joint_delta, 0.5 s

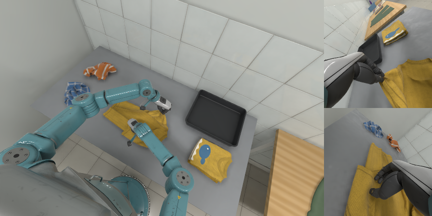R joints 69 -6 -93 67 58 -43 9, 438 182 803, 0 1 -100, 34 94 1, 27, tips 15 26 124, 21 68 125, 4 68 125. L joints 71 23 -61 69 76 -62 -25, 605 87 908, 0 0 -100, -50 87 0, 0, tips 12 -41 125, 22 -48 125, 4 -49 125. Torso joints 301. Base. Camera 249 -99 1692, 42 23 -88, 60 -80 7

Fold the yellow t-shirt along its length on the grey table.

R499504499506496500504491t500505500i500496500m500495500 Lt508460478i496525486m501512493 B500500500
